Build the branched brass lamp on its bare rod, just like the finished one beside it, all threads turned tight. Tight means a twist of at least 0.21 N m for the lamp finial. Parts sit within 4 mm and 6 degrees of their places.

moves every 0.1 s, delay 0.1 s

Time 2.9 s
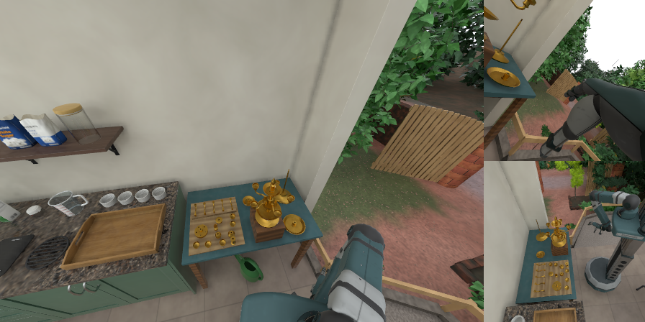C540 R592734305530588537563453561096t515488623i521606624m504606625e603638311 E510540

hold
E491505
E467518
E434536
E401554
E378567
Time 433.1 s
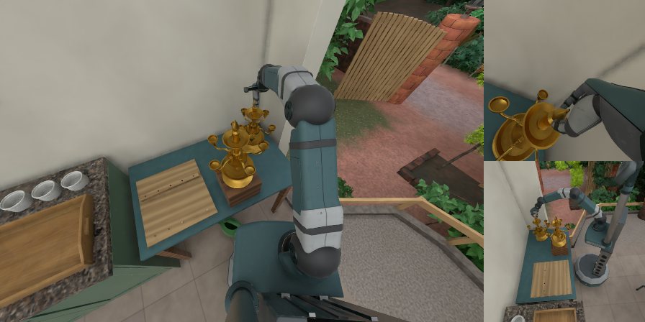C556 R518634435499600500489500599013t515527624i515566625m507545565e536557323 E503556

Rt490499500i510500500m500500502
Rt485505500i514495500m500500502
Rt486508500i513493500
Rt493509500i506492500m500500502
Rt502510500i498490499
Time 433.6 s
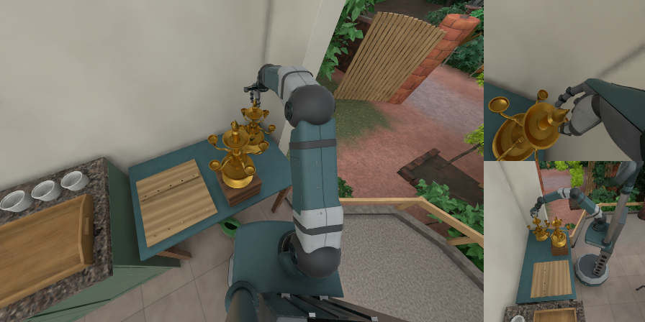C556 R518634435499600500489500599008t498531624i532562626m507544568e536556323 E503556

Rt508512499i493488497
Rt511507500
Rm500500501
Rt510506499i494492497
Rt511506498
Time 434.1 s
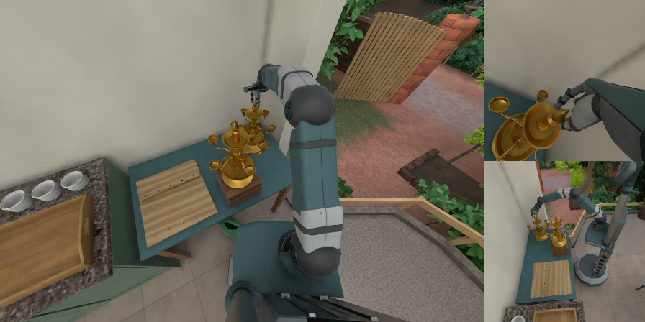C556 R518634435499600500489500599003t502534624i529559626m507544569e536556323 E503556

Rt511507498i493492496
Rt512508497i493491496
Rt512509497i493491496
Rt511510497i494490496
Rt510511497
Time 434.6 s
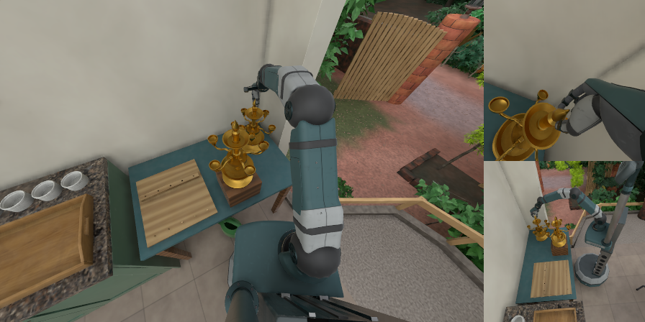C556 R518634435499600500489500599010t510529624i519564626m507544570e535557323 E503556

Rt504500500i497500500
Rt503497500i499502500
Rt501495500i499504500
Rt499497499i502503499
Rt492499500i507501500
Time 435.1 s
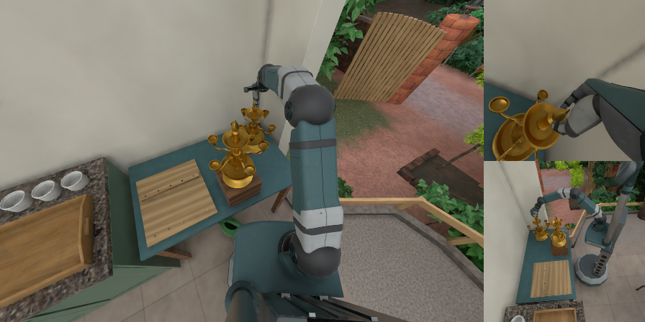C556 R518634435499600500489500599016t515525624i515568625m507545570e536556323 E503556

Rt487504500i513497500
Rt485507500i514493500
Rt491508500i509492500
Rt499509499i501491499
Rt507511499i495489498
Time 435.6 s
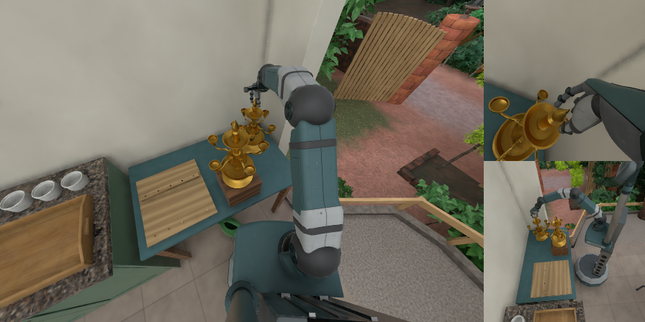C556 R518634435499600500489500599007t498531624i531562625m507545570e536556323 E503556

Rt509512499i493488497
Rt509506500i494491498
Rt510506499i495492497
Ri495492496
Rt511507498i494492496
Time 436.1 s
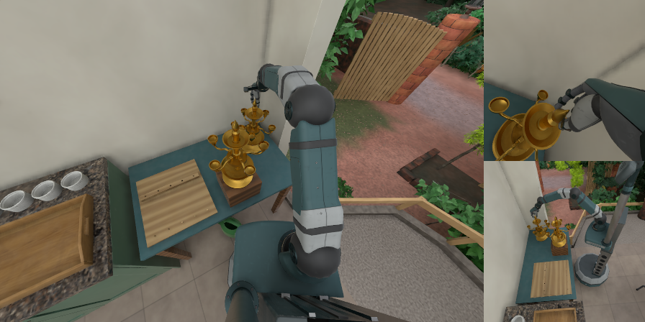C556 R518634435499600500489500599004t503534624i528560626m507545570e536556323 E503556

Rt512507497i493492496
Rt512508497i493491496
Rt512509497i494490496
Rt511511497i495489497
Ri497489497
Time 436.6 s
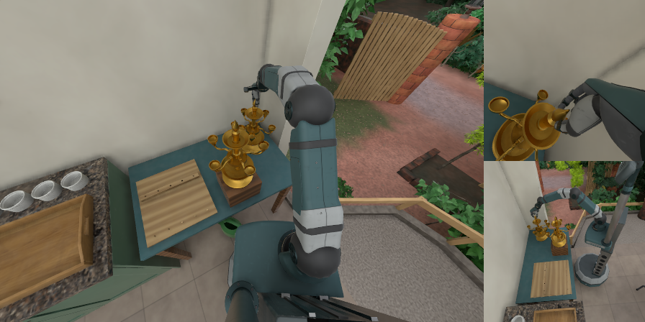C556 R518634435499600500489500599011t511529624i519564625m507545570e535557323 E503556

Rt503499500i497501500
Rt501496500i499504500
Rt500495500i500504500
Rt496497500i505502500
Rt489501500i511499500
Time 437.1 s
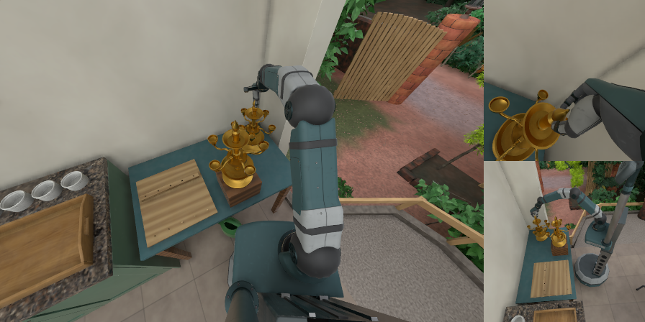C556 R518634435499600500489500599018t514524624i517568626m507545570e536556323 E503556

Rt485506500i514495500
Rt487508499i512493499
Rt496509499i505492499
Rt504511499i497490498
Rt509512499i493488497
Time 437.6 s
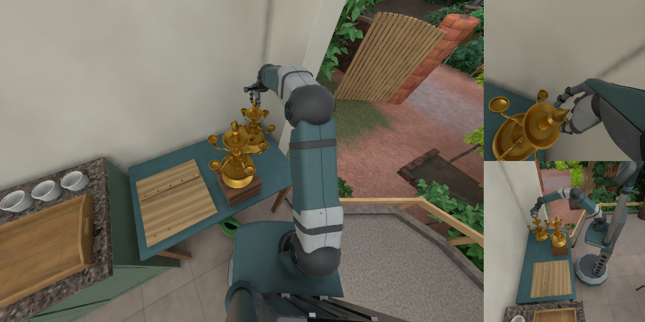C556 R518634435499600500489500599005t499532624i531560625m507545570e536556323 E503556

Rt510507500i494491498
hold
Rt510506499i495492497
Rt511506498i494492496
Rt511507498i493492496
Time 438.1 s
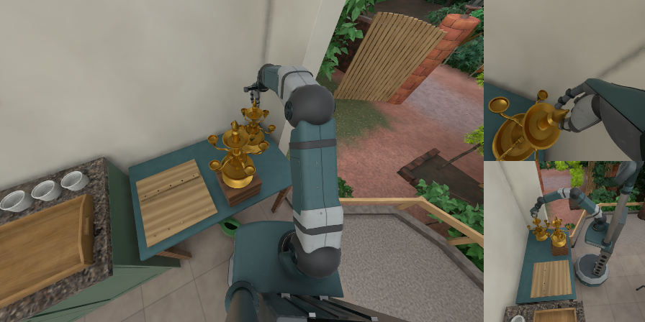C556 R518634435499600500489500599004t503533624i528560626m507545570e536556323 E503556

Rt512508497i493492496
Rt512509497i493491496
Rt511510497i494490497
Rt510511497
Rt504499500i497500500
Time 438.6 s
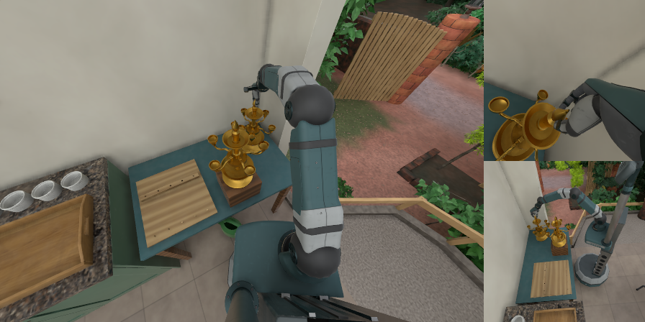C556 R518634435499600500489500599011t512529624i517565625m507545570e535556323 E503556

Rt502497500i499503500
Rt501495500i500504500
Rt498497500i503503500
Rt492500500i509500500
Rt486504500i513496500
